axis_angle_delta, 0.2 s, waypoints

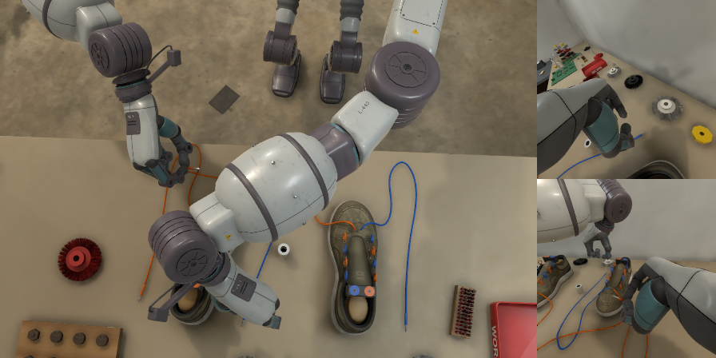R 739 -213 121, 18 51 -84, 98 -12 14, 0, tips 24 47 133, 28 66 135, 9 55 79. L 985 -50 100, 16 -7 -98, -19 -98 4, 5, tips 24 -40 133, 27 -76 135, 8 -55 93. Base. Camera 980 5 1023, -27 -6 -96, -16 99 -1

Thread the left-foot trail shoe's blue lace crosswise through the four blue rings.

right position: 0.0 0.0 0.0; rotation: -0.08 -0.04 -1.00 0.5; thumb: 0.1 0.8 -0.5; index: 0.1 -0.9 -0.5; middle: 0.0 0.0 0.1
left position: -0.2 -0.1 -1.8; rotation: 0.16 -0.25 -0.95 0.5; gripper: 0.4; thumb: 0.0 0.0 0.0; index: 0.0 0.1 0.0; middle: 0.0 0.1 0.0
base: 0.0 0.0 0.0
